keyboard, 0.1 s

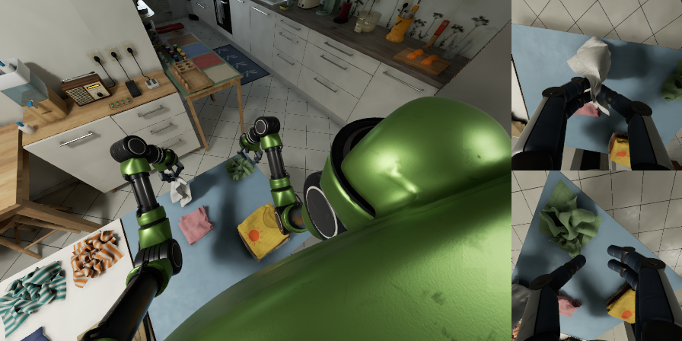R -26 672 485, 0 100 0, 97 0 -22, 31, tips 0 -25 146, 12 24 147, -12 23 147. L -350 637 366, -10 99 -2, 79 9 61, 0, tips 0 6 143, 12 -7 145, -12 -7 145. Base. Camera 1649, 0 85 53, 100 0 0

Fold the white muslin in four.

L> d6 f7 w3
